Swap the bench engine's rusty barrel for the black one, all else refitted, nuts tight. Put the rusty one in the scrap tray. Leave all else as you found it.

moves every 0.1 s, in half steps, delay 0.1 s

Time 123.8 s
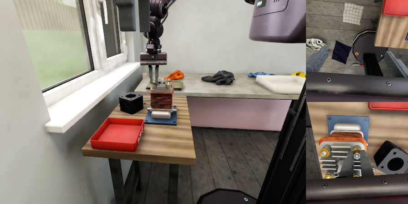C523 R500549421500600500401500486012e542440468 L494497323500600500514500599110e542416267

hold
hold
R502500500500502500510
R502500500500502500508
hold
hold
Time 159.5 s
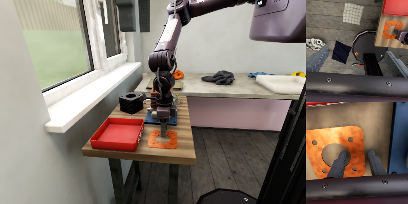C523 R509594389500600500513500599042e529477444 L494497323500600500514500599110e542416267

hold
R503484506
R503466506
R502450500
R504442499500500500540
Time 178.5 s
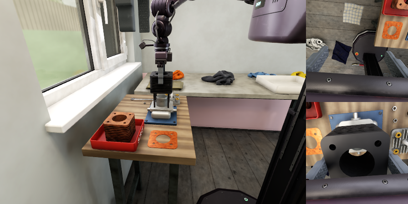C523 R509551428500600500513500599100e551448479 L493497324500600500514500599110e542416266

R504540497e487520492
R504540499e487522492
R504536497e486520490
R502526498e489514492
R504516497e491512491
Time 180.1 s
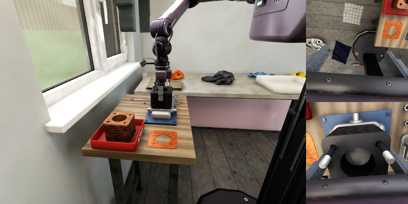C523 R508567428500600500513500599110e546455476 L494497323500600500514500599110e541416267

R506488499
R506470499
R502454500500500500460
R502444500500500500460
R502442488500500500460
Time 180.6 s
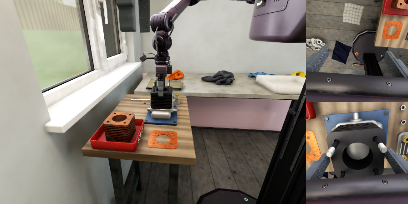C523 R509558428500600500513500599110e549451478 L494497323500600500514500599110e542416266

R500448462
R495464432500500500460
R491486406500500500460
R491510396502500498471e435506423
R491530396e435518413
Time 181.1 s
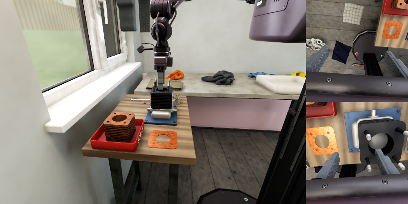C523 R507552408500600500513500599066e538449466 L494497323500600500514500599110e541416267

R495550408e446536417
R498570423e458548428
R497584446498502502500
R499592468
R500584486
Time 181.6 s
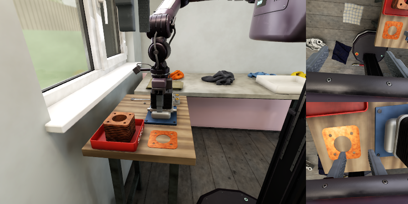C523 R505572389500600500514500599042e528462447 L494497323500600500514500599110e541416266

R500562498
R502536502
R503514504
hold
hold
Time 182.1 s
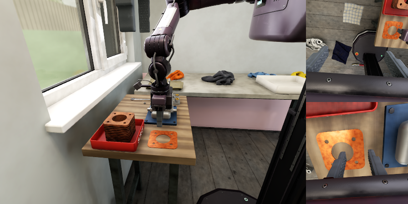C523 R505581389500600500514500599042e528468445 L494497323500600500514500599110e541416266

hold
R502498502
hold
R501498504
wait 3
R512514502500498500500
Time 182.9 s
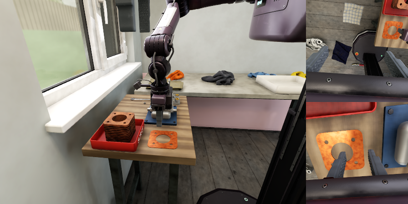C523 R505582389500600500513500599042e528468445 L494497323500600500514500599110e541416266

R522532500
R522544498
R516548499
R510542500
R504528501
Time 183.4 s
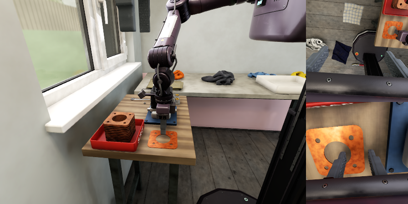C523 R509593389500600500513500599042e529476443 L494497323500600500514500599110e541416266

R502512502
R502504502
R502504502500500500460
R502504502500500500460
R502504502500500500460
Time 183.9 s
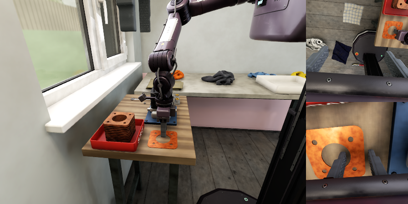C523 R509594389500600500513500599042e529476443 L494497323500600500514500599110e541416267

hold
R503504504500500500471
hold
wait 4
R503494504
R503480504e497484505
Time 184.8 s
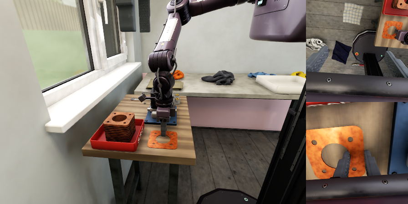C523 R509594389500600500513500599027e529476443 L494497323500600500514500599110e541416267

R502450502e493462509
R503424506e498450523
R504404510
R503398516
R502400526
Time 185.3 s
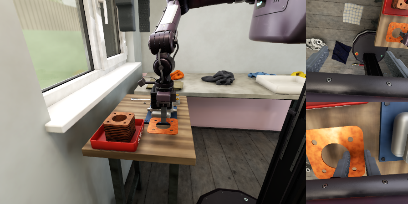C523 R509573391500600500513500599027e529463450 L494497323500600500514500599110e542416266

R503402534
R503408546
R503416558e535444555
R503428572
R505442584
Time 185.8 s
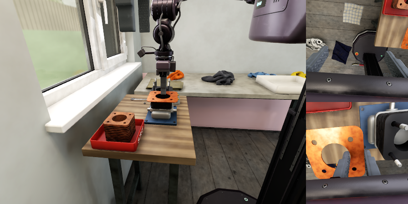C523 R509549405500600500513500599027e538448465 L494497323500600500514500599110e542416266

R505460592
R504476599
R504492601
R503502597e556500548
R504508576e542500532
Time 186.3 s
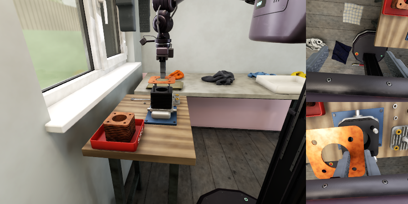C523 R510544432500600500513500599027e555445482 L494497323500600500514500599110e542416266

R502508552
R502504526
hold
R502498498
hold
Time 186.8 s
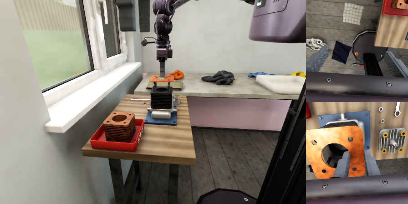C523 R510545439500600500513500599027e559446485 L494497323500600500514500599110e542416267

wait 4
R502498498
hold
hold
hold
R504500499498502500500
R504504499
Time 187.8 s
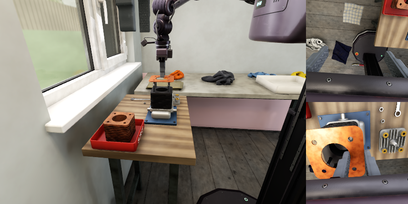C523 R510546439500600500513500599027e559446485 L494497323500600500514500599110e542416267

R504512497500502502500
R502520498
R502526500500500500500
R502530500
R504532499
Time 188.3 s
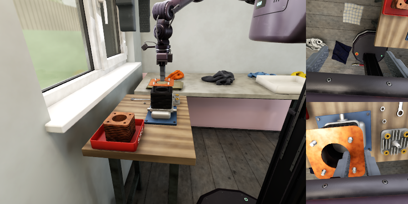C523 R510552439500600500514500599027e558449485 L494497323500600500514500599110e542416267

R502532500
R502528500e491522497
R504520499e493526497
R502510500e498516500
hold
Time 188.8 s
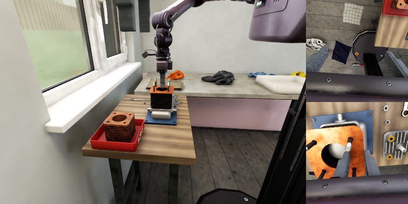C523 R510559439500600500514500599027e556454485 L494497323500600500514500599110e542416267

hold
hold
R502502500500500500515
hold
hold
hold
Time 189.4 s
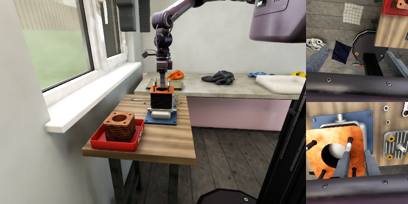C523 R510559439500600500514500599042e556454485 L494497323500600500514500599110e541416267

hold
hold
R504494499500500500540
R502482500500500500540
R502466502500500500540
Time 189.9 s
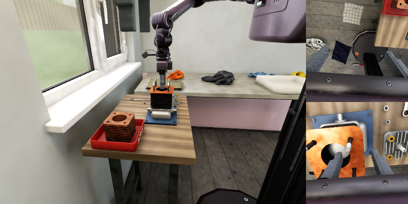C523 R510558439500600500514500599071e557453485 L494497323500600500514500599110e542416266

R506446511500500500539
R510434527
R521446553
R529472578
R532506588500498500500
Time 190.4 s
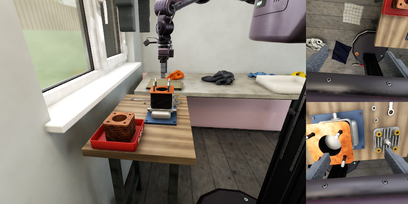C523 R515545452500600500514500599110e570450492 L494497323500600500514500599110e542416266

R530534586
R527556579
R521572566
R516584548e507532505
R513586532e496536499 Le497500505
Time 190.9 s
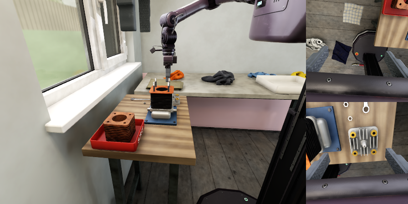C523 R520562470500600499513501599110e580457496 L494497324500600500514500599110e541416267

R509572519
R505552505
R502526500
hold
R502498498
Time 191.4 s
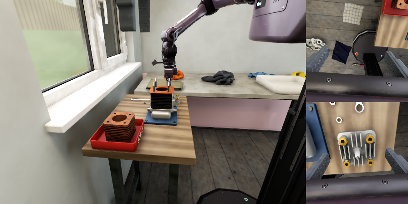C523 R521574472500600500513500599110e578462495 L494497323500600500514500599110e542416267

hold
R504500497
R512512496
R521526495
R524542496
R520554497e491528495
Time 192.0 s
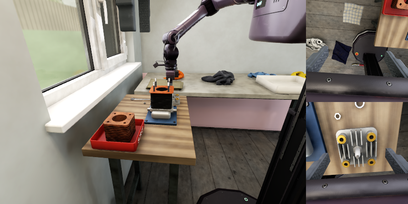C523 R525580472500600500513500599110e578464495 L494497323500600500514500599110e542416267

R512558498
R506554497
R500540498
R500526498
R502510498
